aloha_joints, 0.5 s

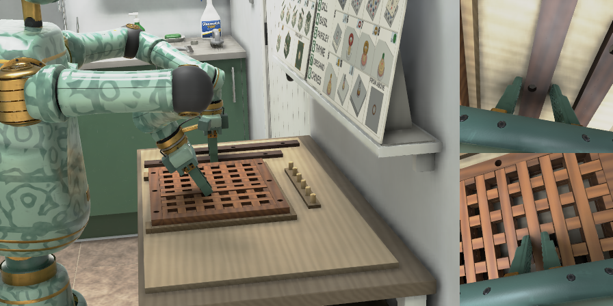R joints 100 16 -113 124 79 -98 147, 420 -36 48, 50 2 -87, 0 -100 -2, 17. L joints 99 55 -108 105 110 -86 -106, 470 290 25, 0 0 -100, 3 100 0, 46. Torso joints 304. Base. Camera 300 -1679 606, 10 95 -28, 99 -12 -5
[1.722, 0.967, -1.894, 1.841, 1.913, -1.500, -1.845, 0.41, 1.746, 0.286, -1.969, 2.170, 1.386, -1.714, 2.571, 0.15, 0.304, 0.000, 0.000, 0.000]

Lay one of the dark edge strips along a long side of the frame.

[1.723, 0.966, -1.893, 1.839, 1.915, -1.501, -1.846, 0.42, 1.732, 0.282, -1.976, 2.157, 1.372, -1.710, 2.566, 0.00, 0.303, 0.000, 0.000, 0.000]
